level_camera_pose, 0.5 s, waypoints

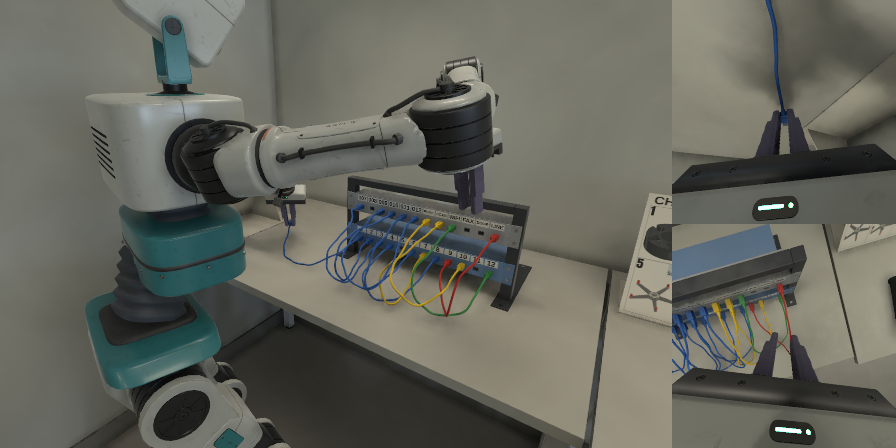R 282 250 748, 23 97 12, 48 0 -88, 23. L -163 479 1244, 0 87 50, -100 0 0, 13. Base. Camera 530, 0 36 93, 100 0 0
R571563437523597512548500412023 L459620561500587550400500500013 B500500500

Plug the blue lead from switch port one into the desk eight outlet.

L467587537510587549402500520000
